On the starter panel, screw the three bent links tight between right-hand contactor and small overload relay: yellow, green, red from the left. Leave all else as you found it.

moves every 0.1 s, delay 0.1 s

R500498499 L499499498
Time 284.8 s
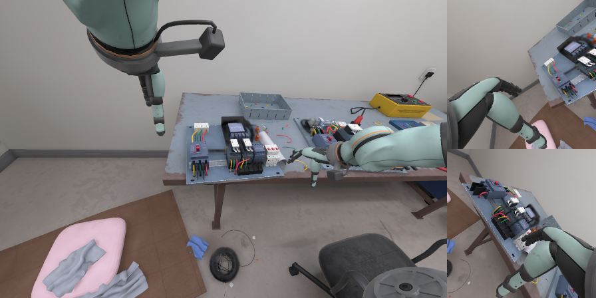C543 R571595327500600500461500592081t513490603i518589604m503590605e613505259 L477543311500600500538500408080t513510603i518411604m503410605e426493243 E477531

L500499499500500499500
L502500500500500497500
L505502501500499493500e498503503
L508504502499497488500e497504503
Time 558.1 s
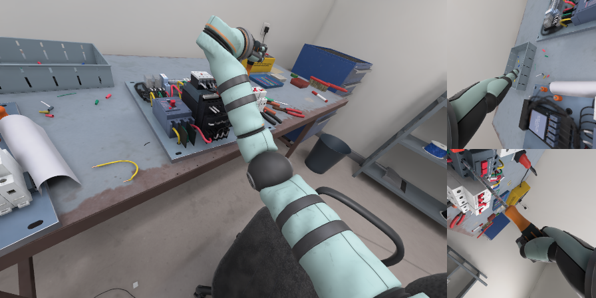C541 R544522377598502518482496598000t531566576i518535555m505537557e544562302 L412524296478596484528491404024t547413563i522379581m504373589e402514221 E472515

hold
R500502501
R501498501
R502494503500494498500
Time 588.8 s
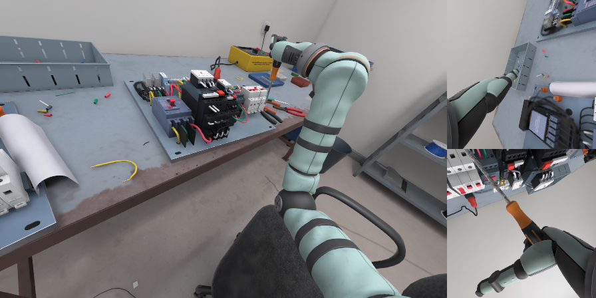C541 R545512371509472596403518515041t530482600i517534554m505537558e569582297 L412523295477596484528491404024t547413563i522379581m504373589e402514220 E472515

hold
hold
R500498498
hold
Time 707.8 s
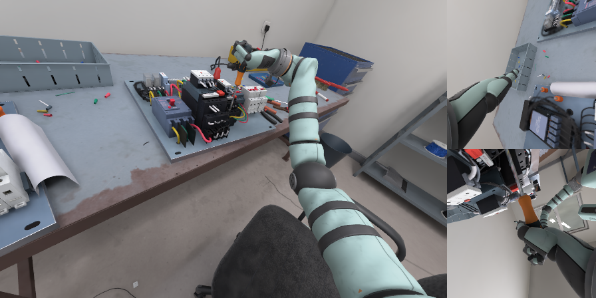C541 R514519366419468548445516418000t547572563i519535555m502532557e572565303 L412523295477596485527492404024t547413563i522379581m504374589e401514220 E472515

hold
hold
R500500499
R500501499
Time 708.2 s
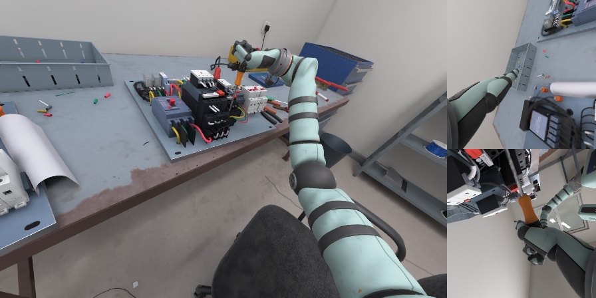C541 R514519366419468548445516418000t547571563i519535555m502532557e572565303 L412523295477596485527492404024t547413563i522379581m504374589e401514220 E472515

hold
R500499498
hold
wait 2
R500500498
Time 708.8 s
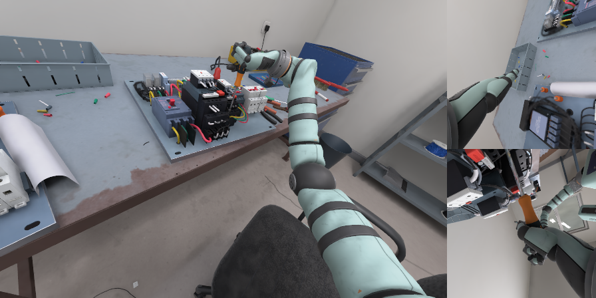C541 R514520366419468549445516418000t547572563i519535555m502532557e572565303 L412523295477596485527492404024t547413563i522379581m504374589e401514220 E472515

R500501498
R500501498
R500502499
hold
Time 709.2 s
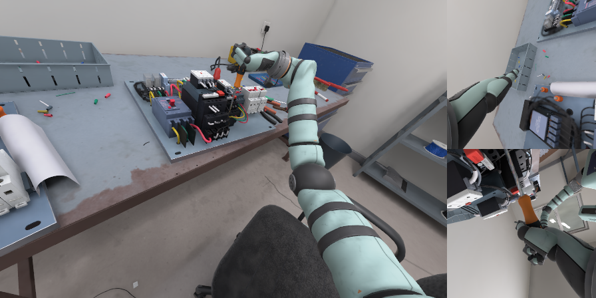C541 R514520366418468548445516418000t547571563i519535555m502532557e572566303 L412523295477596485527492404024t547413563i522379581m504374589e401514220 E472515

hold
R500505499
R501506500500502501500
R503507503500513500500
R506508506500525500500
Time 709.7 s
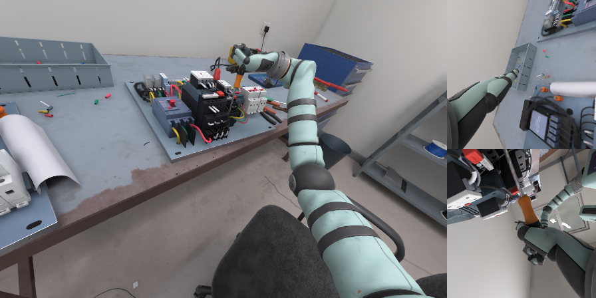C541 R513521367420469551442516420000t547572564i519535556m502532557e574569303 L412523296477596485527492404024t547413563i522379581m504374589e401515221 E472515

R510508507500531501500
R511507506501534501500
R512507505501535501500
R512507503502534501500
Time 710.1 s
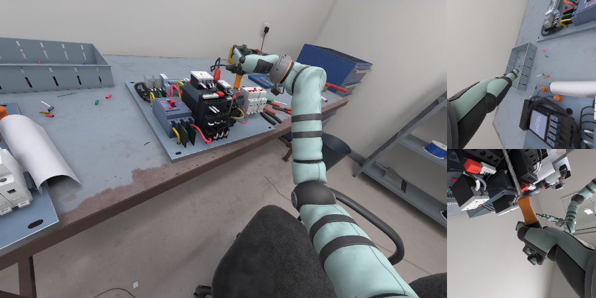C541 R518521370449470581414516452000t547571564i519536557m502532558e581579298 L411524296477596485527492404024t547413563i522379581m504374589e401515221 E472515

R511507501502534500500e499522490
R511507500502532500500e484524492
R508506500502522501500e483519494
Re490512495
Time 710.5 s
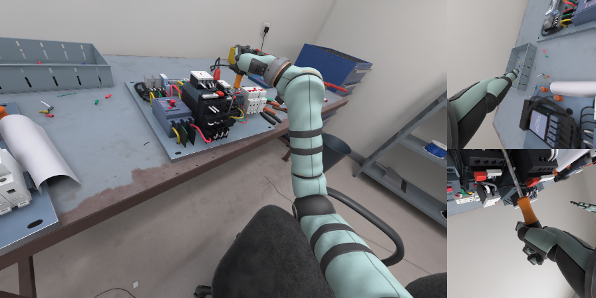C541 R523521371487470594402515492000t547571565i519536557m502532558e579585296 L411524296477596485527492404024t547413563i522379581m504374589e401515221 E472515

hold
hold
R505507499501518498500
R509507498501533498500e453522493
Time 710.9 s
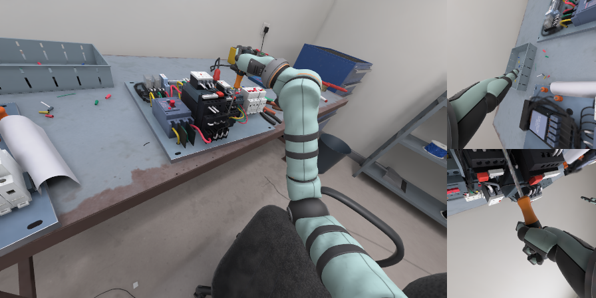C541 R524521371493469595401515498000t548572565i519536557m502532558e575586296 L411524296477596485527492404024t547413563i522379581m504374589e401515221 E472515

R511507496501539499500e441522491
R511507495501540499500e442515489
R510507493501540499500
R509506492501538498500
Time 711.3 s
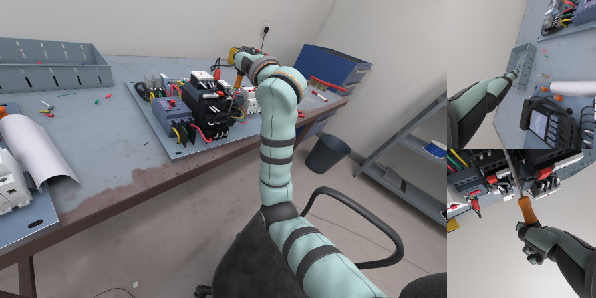C541 R530521370541470586413515547000t546572564i519536557m502532559e552590293 L411523296477596485527492404024t547413563i522379581m504374589e402515221 E472515

R505506493501526498500
hold
hold
hold
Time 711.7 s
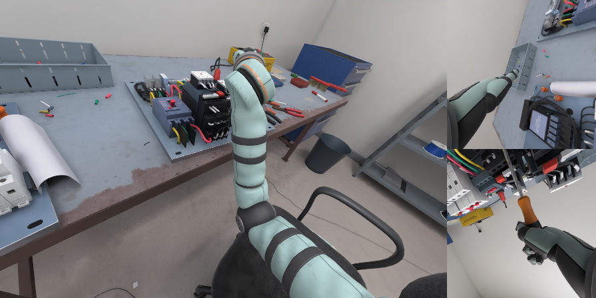C541 R533521367563470572429514569000t547572565i519536557m502532559e545590291 L411523296477596485527492404024t547413563i522379581m504374589e402515221 E472515

R500498500
R501489501500501498500
R507482500500491498500
R514479499500480499500
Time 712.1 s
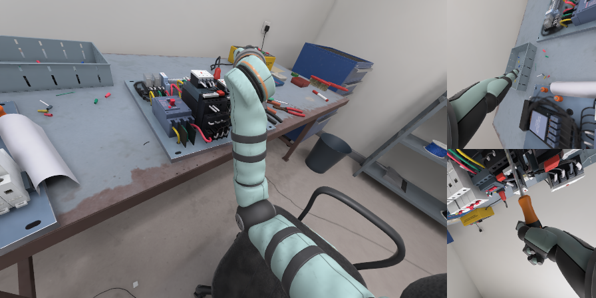C541 R533518367561469573428516567000t546572563i519535556m502532557e547587292 L412523295477596485527492404024t547413563i522379581m504374589e402514220 E472515

R521484501500474500500
R525490506500472500500
R526493508500471500500
R524494506500472500500
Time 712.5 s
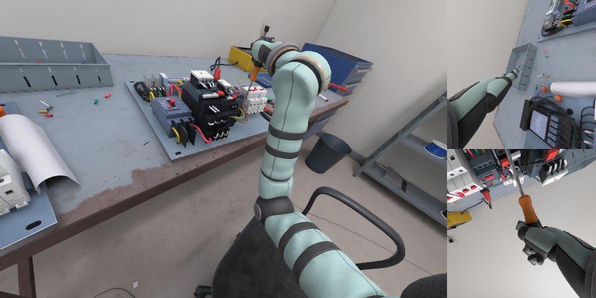C541 R540513369529469590408516535000t547572563i519535556m502532557e566585296 L412523295477596485527492404024t547413563i522379581m504374589e401514220 E472515

R516495502501482500500
hold
hold
hold
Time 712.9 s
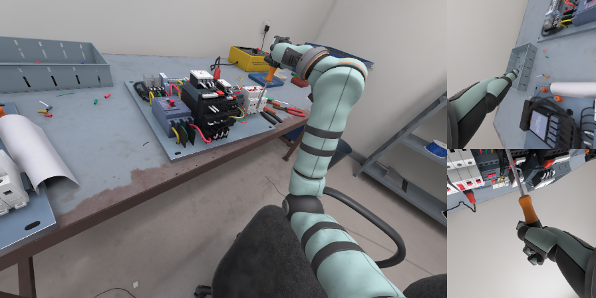C541 R545511371509468594402516515000t547572563i519535556m502532557e575583296 L412523295477596485527492404024t547413563i522379581m504374589e401514220 E472515

hold
hold
R501499499
hold
hold
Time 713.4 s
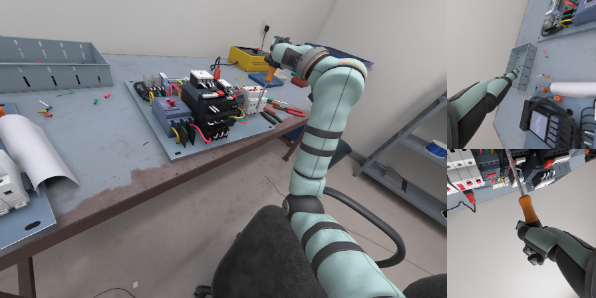C541 R545512371509468594402516515000t547572563i519535556m502532557e575583296 L412523295477596485527492404024t547413563i522379581m504374589e401514220 E472515

hold
hold
Rt492505497
Rt519479515
Rt527465516
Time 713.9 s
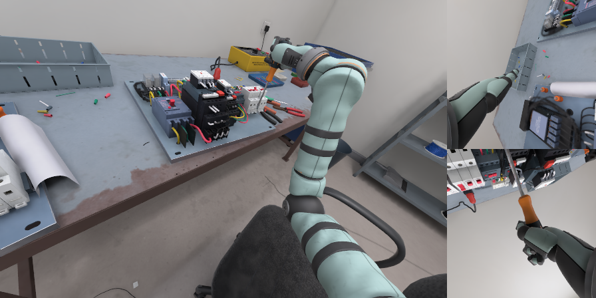C541 R545512371509468594402516515000t553568568i519534555m502532557e575583296 L412523295477596485527492404024t547413563i522379581m504374589e401514220 E472515

Rt525464510
Rt519463502
Rt514458495
Rt509458491
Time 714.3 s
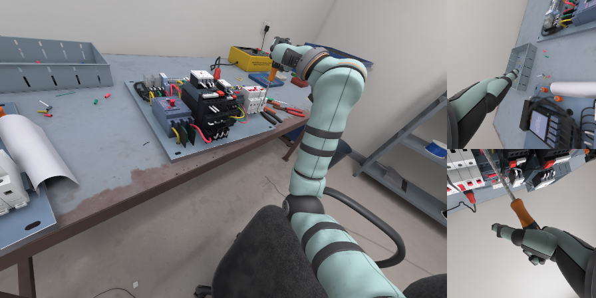C541 R545512371509468594402516515000t581523578i519534555m501533555e575583296 L412523295477596485527492404024t547413563i522379581m504374589e401514220 E472515

Rt504464489
Rt500477491
hold
Rt500495497
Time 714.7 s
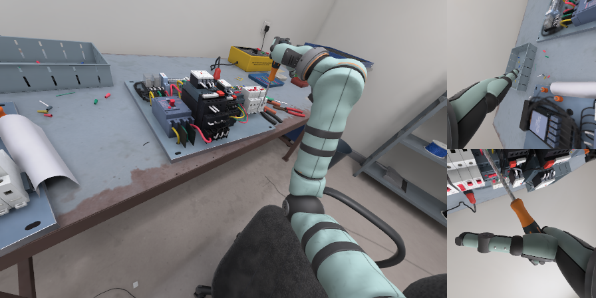C541 R545512371509468594402516515034t585487567i519534555m501533555e575583296 L412523295477596485527492404024t547413563i522379581m504374589e401514220 E472515

Rm501504498
Rt495496504
Rt483491513
Rt483491513
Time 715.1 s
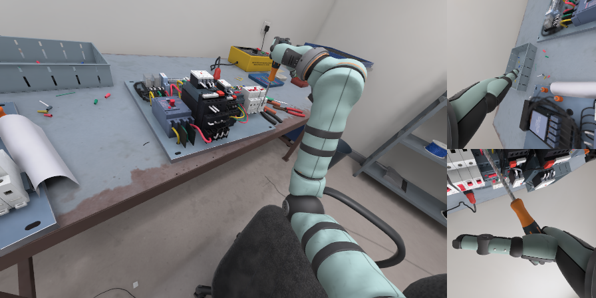C541 R545512371509468594402516515037t580484572i519534555m501533555e575583296 L412523295477596485527492404024t547413563i522379581m504374589e401514220 E472515

Rt482493513
Rt481495511
Rt479492508
Rt478490506
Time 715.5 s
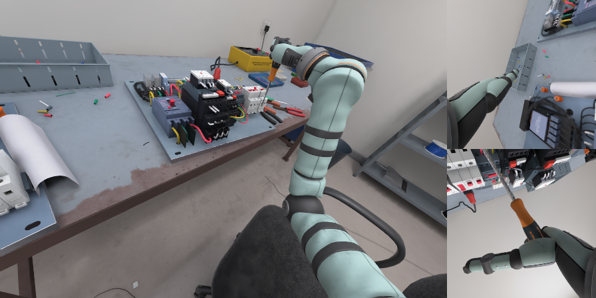C541 R545512371509468594402516515039t556482591i519534555m501533555e575583296 L412523295477596485527492404024t547413563i522379581m504374589e401514220 E472515

Rt477493504
Rt477495503
Rt475495501
Rt479499501
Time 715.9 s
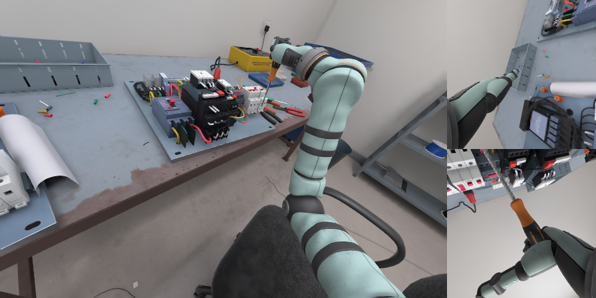C541 R545512371509468594402516515045t528476597i519534555m501533555e575583296 L412523295477596485527492404024t547413563i522379581m504374589e401514220 E472515

hold
R500498499
hold
hold
hold
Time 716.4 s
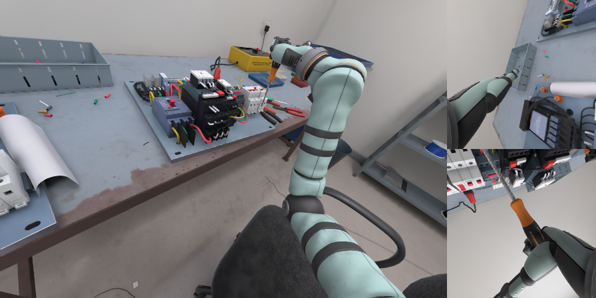C541 R545512371509468594402516515045t514476597i519534555m501533555e575583296 L412523295477596485527492404024t547413563i522379581m504374589e401514220 E472515

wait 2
R500497499t499503502
Rt499511505
R500498498t499521507
Rt499528505
Rt499534504
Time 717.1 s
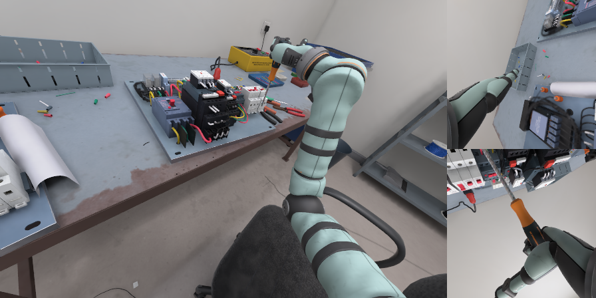C541 R545512371509468594402516515026t513495604i519534555m501533555e575583296 L412523295477596485527492404024t547413563i522379581m504374589e401514220 E472515

Rt499522502
Rt500515500
Rt501509499
Rt501507499
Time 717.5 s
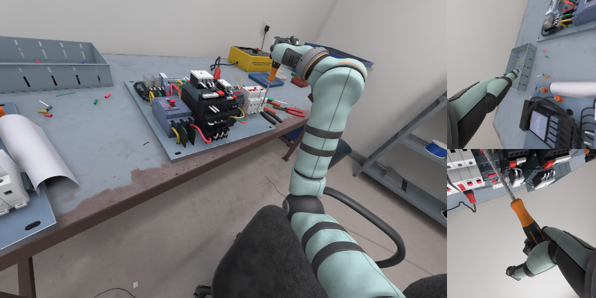C541 R545512371509468594402516515001t512520606i519534555m501533555e575583296 L412523295477596485527492404024t547413563i522379581m504374589e401514220 E472515

hold
Rt500502499
hold
R503499502499502501500
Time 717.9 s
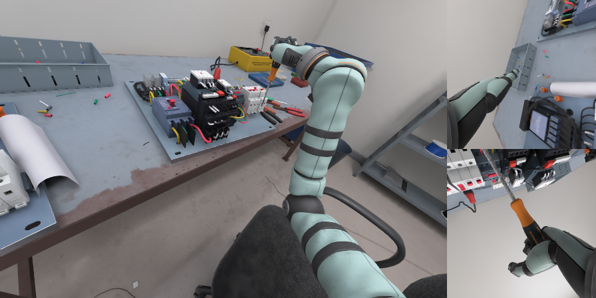C541 R545512371509468594402516515000t513524605i519534555m501533555e575583296 L412523295477596485527492404024t547413563i522379581m504374589e401514220 E472515

R518505516493509507500e488499502
R533512531487516514500e482496504
R538520534482518517500e481493505
R536526530480517518500e482491506
